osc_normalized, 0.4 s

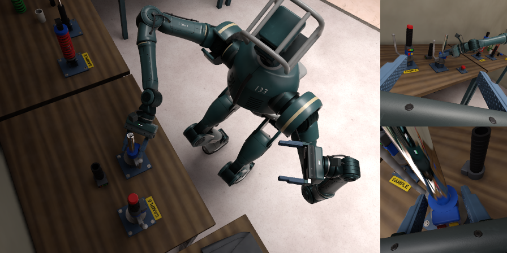R 602 -83 111, 72 39 -57, 47 -88 -1, 54. L 289 302 303, 67 -74 -7, -74 -67 0, 110. Base. Camera 830 344 1227, -37 -30 -88, -76 64 10

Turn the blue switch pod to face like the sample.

[-0.002, -0.002, -0.001, 0.001, 0.003, 0.001, 0.77, 0.000, 0.000, 0.000, 0.000, 0.000, 0.000, -1.00, 0.000, 0.000, 0.000]
